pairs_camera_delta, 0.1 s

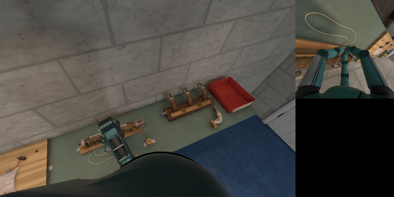R -228 266 748, -50 63 59, -78 -4 -62, 5, tips 0 -12 152, 8 4 153, -10 6 154. Base. Head 17 54. Camera 860, 0 -59 -81

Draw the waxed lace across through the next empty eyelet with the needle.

position x=-1 y=-3 z=+2 rotation rx=-0.5 ry=+0.7 rz=+1.0 grip=-5 thumb thumb_x=+0 thumb_y=+5 thumb_z=-1 index index_x=-2 index_y=-2 index_z=-1 middle middle_x=+0 middle_y=+0 middle_z=+0 | base forward=+0 left=+0 turn_left=+0.0
